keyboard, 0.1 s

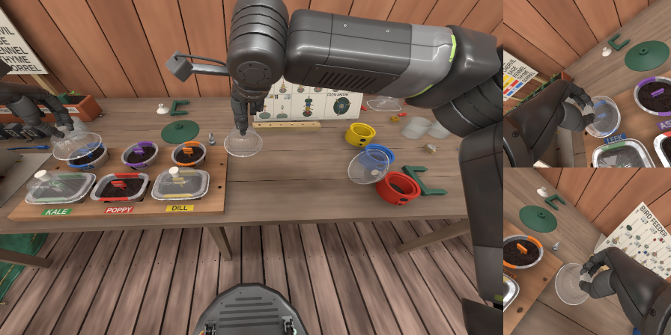R -20 257 340, 0 100 0, -12 0 99, 9, tips 15 35 124, 24 59 125, 6 60 125, -10 42 57, -22 41 51. L -455 258 326, 0 100 0, 16 0 -99, 10, tips 15 -35 124, 23 -60 125, 6 -59 124, -10 -43 56, -22 -42 51. Base. Camera 396, 1 77 63, 100 -1 0

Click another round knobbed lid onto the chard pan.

R> a23 r1 q3 x9 L> x10
